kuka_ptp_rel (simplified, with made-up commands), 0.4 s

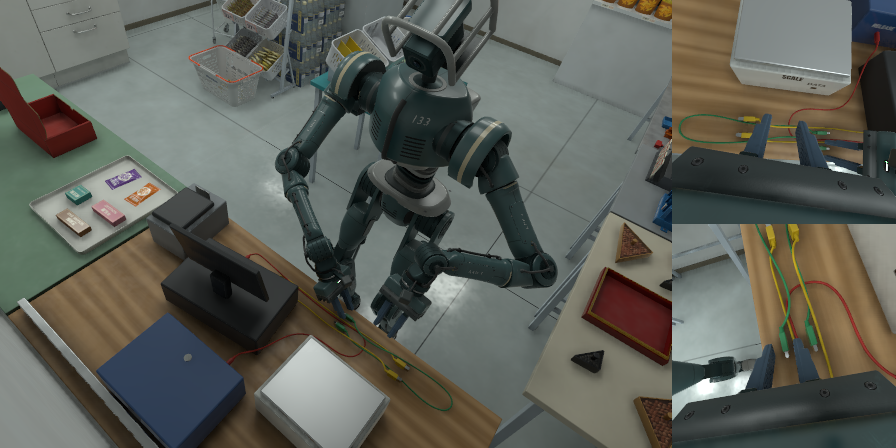R joints 51 2 -79 69 70 -54 -36, 426 156 32, -3 56 -83, 100 7 1, 27. L joints 16 56 -23 124 40 -81 40, 456 297 164, 52 -1 -85, -1 -100 1, 34. Torso joints 466. Base. Camera 973 499 1080, -54 -41 -74, -69 72 10

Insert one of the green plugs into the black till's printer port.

R: PTP_REL {A1 -0.37, A2 -0.36, A3 -0.26, A4 -1.23, A5 0.25, A6 0.70, A7 -0.92}
